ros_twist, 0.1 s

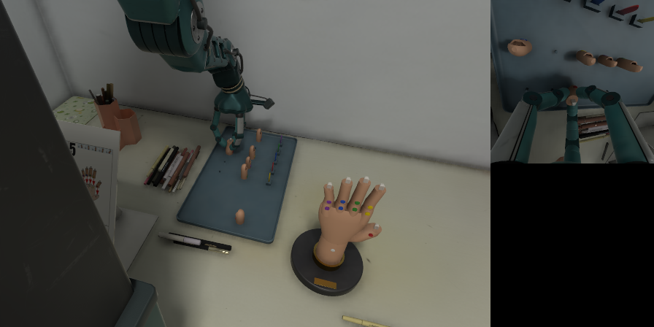R 463 -8 33, -26 -1 -97, -92 32 24, 13, tips 0 -14 151, 14 8 152, -13 8 152. Base. Camera -163 -214 553, 72 19 -67, 28 -96 3

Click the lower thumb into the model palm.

twist: {linear: {x: 0.000, y: 0.000, z: 0.000}, angular: {x: 0.00, y: 0.00, z: 0.00}}
gripper: {position: 0.010}
thumb: {thumb_x: 0.000, thumb_y: 0.000, thumb_z: 0.000}
index: {index_x: 0.000, index_y: 0.000, index_z: 0.000}
middle: {middle_x: 0.000, middle_y: 0.000, middle_z: 0.000}
cmd_vel: {linear: {x: 0.000, y: 0.000}, angular: {z: 0.00}}
